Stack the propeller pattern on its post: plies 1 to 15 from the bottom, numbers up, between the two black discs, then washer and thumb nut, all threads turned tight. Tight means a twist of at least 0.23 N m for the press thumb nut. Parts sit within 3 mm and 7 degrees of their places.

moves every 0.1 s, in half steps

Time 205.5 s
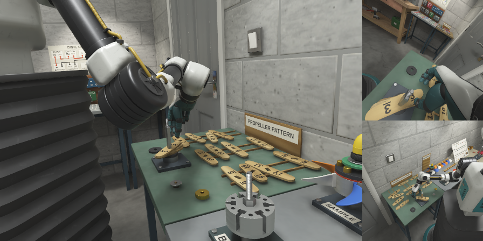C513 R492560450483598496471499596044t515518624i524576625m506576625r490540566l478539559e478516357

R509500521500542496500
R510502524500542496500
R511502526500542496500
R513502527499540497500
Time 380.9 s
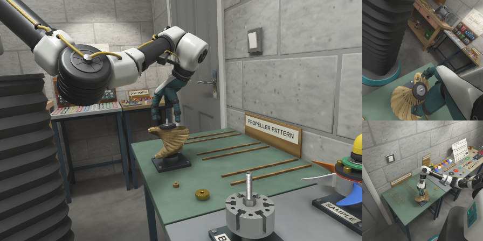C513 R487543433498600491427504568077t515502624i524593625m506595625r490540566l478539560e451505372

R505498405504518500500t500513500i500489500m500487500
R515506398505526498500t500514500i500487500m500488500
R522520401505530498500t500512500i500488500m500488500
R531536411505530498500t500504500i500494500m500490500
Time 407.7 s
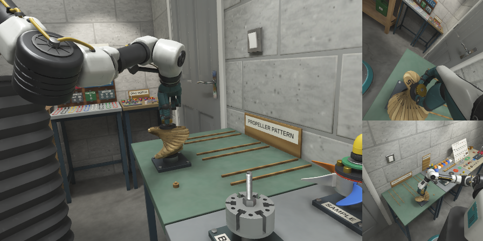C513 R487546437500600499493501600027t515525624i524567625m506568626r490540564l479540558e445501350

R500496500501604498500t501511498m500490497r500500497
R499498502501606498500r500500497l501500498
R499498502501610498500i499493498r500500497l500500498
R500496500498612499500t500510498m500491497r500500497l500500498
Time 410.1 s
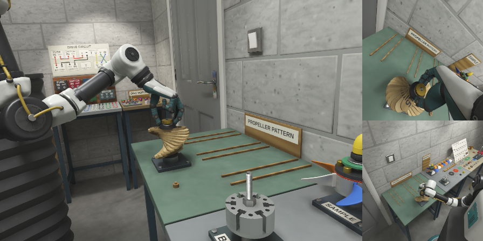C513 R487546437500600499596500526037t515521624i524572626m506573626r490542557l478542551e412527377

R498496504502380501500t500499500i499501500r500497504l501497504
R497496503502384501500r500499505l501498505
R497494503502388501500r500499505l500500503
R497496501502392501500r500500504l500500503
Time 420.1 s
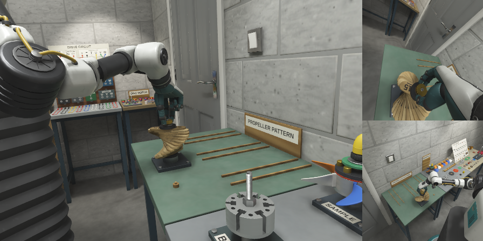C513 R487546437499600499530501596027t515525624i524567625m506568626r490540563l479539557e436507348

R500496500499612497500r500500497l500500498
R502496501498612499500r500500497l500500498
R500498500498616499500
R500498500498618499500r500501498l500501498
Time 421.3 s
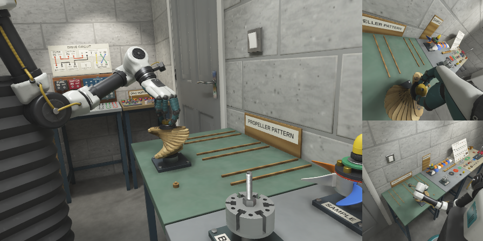C513 R487546438500600500578500438027t514526624i524566625m506569626r490542556l478542551e410526405

R497496497500496500500t502507499i499496499m500494498
R497496497500486500500t500501500i500499500m500499500
R497498497500452500500t499498500i500502500m500502500
R497498497500414500500t499496500i500504500m500504500
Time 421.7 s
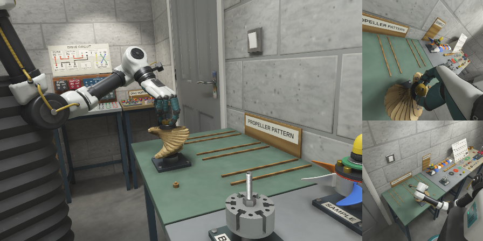C513 R487546438500600500585500447029t514525624i525568626m506570626r490542556l478542551e409527402

R499498497500390500500t499495500i500504500m500505500
R501496498501384498500t500497500
R500496500501384498500i500503500r500499501l500499501
R500496500503384499500t501500500m500500499r500499504l500500503
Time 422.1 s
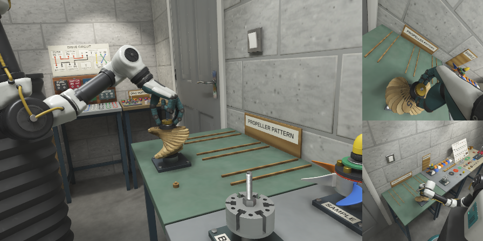C513 R487546437500600499598501518038t513521624i525572626m506575626r490542556l478541551e410528381

R499496502502384501500i499501499m500499499l500499503
R498494504502384501500i499500500r500499507l501498506
R497494503502386501500t501500500
R497494503502388501500r500499504l500500503
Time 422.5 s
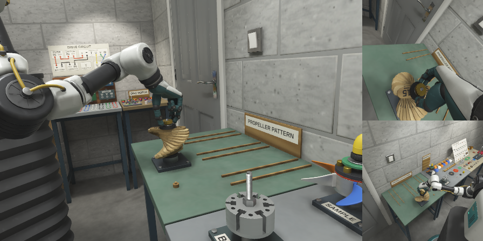C513 R487546437500600499567501575038t514521624i524573625m506574625r490540562l478540556e429514354

R497496501502394501500r500500502l500500502
R498494504502398501500r500500502
R500494504502400501500
R500494504502398501500l501500501
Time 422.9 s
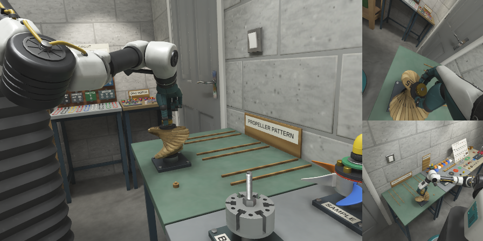C513 R487546437500600498495502600038t515521624i524573626m506574625r490540566l478539559e444501350

R501494503504394502500
R499494502504390502500
R498494504502402501500t500504500i500494500m500495500
R497496503500432500500
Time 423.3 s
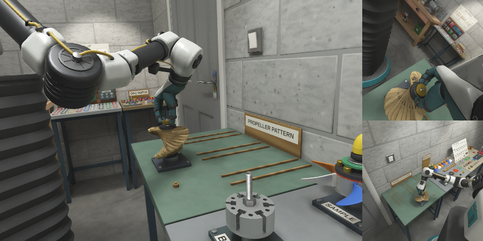C513 R487546437500600500432500573036t515521624i524572626m506573625r490540566l479539560e449505367

R497496501t500504500i500494500m500495500
R498496499500508500500t500499500i500494500m500495500
R498496499500546500500i500499500m500495500
R499498497498584499500m500495500
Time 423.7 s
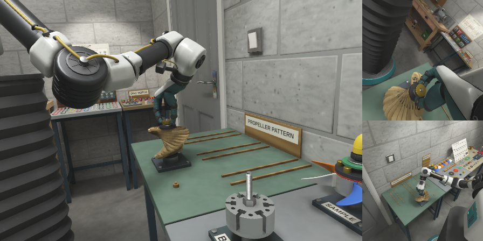C513 R487546438500600500430500572030t515521624i524567626m506567626r490540566l479539560e449506368

R499498497498606499500t501515497i499491497m500494497r500500499l500500499
R499498497500610500500t503531491i498482495m499486494r500500497l500500497
R498496499500604500500t505543481i496476491m499478489
R500496500500602500500t508540482r500500497l501500497
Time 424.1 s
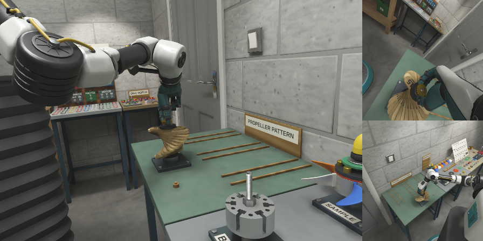C513 R487546437500600499483501599025t512526624i525565626m506568626r490540564l479539558e445501350

R501496503501602498500m498477489r500500497l501501498
R502496501501586498500t512539483r500500497l501501498
R503496499501550498500t513539482r500500497l500500498
R504496500499520497500
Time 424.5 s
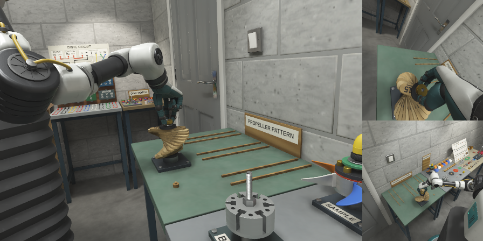C513 R486546438499600500541500591024t509527623i524565626m504568626r490540561l479540555e434508348

Rt514539482i497477491r500501497l500500498
hold
R503496499498504499500
R503496499498526499500i495477490r499501498l500501499
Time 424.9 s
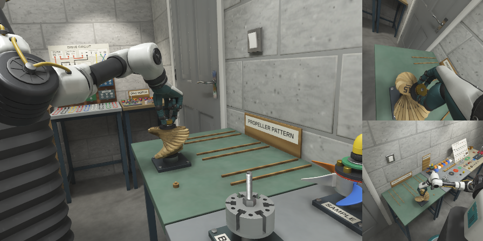C513 R487546438500600500545500589024t511527624i526565626m503567625r490541558l479540553e434509349

R500496500498552499500
R499496502498572499500
R500496500498574499500t513539482i494476490r500501499l500501499
R500496500498554499500
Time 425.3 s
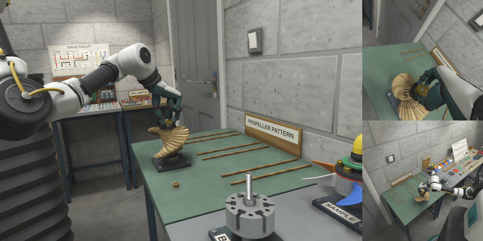C513 R487546438499600500576501566023t510527623i526564625m503566625r490542557l478541552e422520360

hold
hold
Rt517539481r500501500
hold
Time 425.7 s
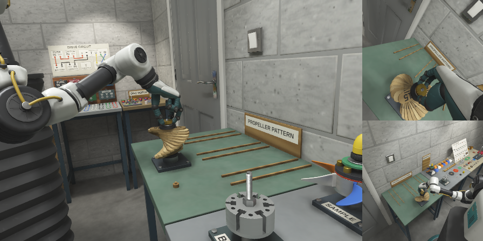C513 R487546438499600500582501557023t509527623i525564625m503566625r490542556l478542551e419522364

R501496498500514500500
R501496498500540500500i494475489m502479490
R500496500498564499500
R498496499498576499500
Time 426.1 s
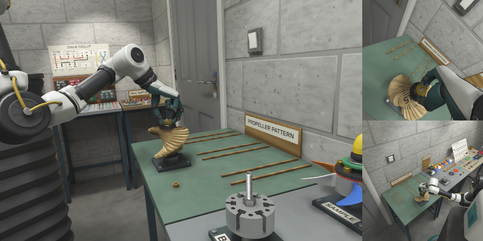C513 R487546437500600500592500539025t511526624i516567625m504564624r490543556l478542551e415525372

R495496502498566499500t516541480i505475491m502484492
R493496506500540500500m502487494
Rt514539481i503474490m501492497
Rt506537482i498475490m499489494
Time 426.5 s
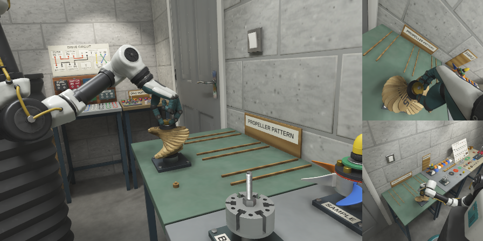C513 R487546435500600499600500509019t514529623i524568626m506558622r490543556l478542551e409528382

hold
Rt505530488i497479493m500491495
R495496517502494501500t505511497i498492498m500497498
R495496517502486501500t503498500i500501500m501501500
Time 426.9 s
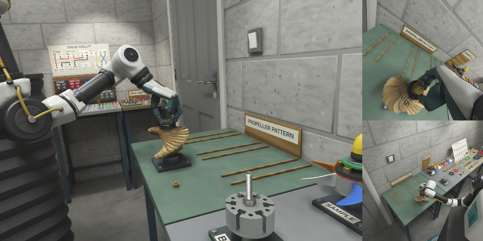C513 R487546435500600499600500509017t510531622i523568626m505558622r490543556l478542551e409528383

R498496516502452501500t503496500i501503500m500503500
R498496516502414501500t503494500i501504500m501504500
R498496514504390502500t504491501i500506499m501512501r500498504l500500502
R496496516503384503500t503492502m501515503r500499504l501498505
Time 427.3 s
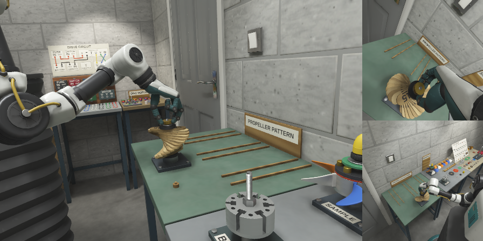C513 R487546437501600499586500552031t513524623i524574626m505566623r490542557l478542551e417523366

R494498508501386503500t502496501i500500499m502512502r500497504l500499503
R496496505502388501500t500500501i500498500m501505502r500499505l501498505
R497496501502392501500m500499500r500499505
R497496501502396501500r500501503l501499504
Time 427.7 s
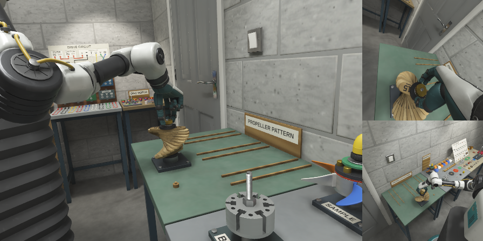C513 R487546437501600498529501596040t515520624i524574625m507576625r490540564l479539557e438505348

R499496502502398501500m500498500r500500502l500500502
R498494504502396501500
R498494504501394503500r500500501
R498494506501390503500
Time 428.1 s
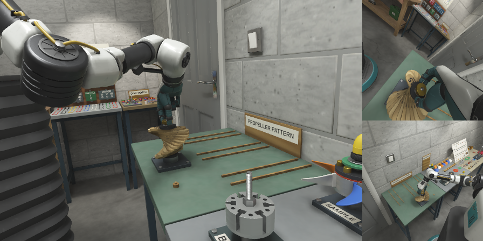C513 R487546437501600499462502593038t515520624i524574625m507574625r490540565l479539559e447503356

R497494503501400503500t500505500i500495500m500495500
R497496503502428501500
R497496501i500495500m500495500
R497496501500504500500t500499500i500495500m500495500
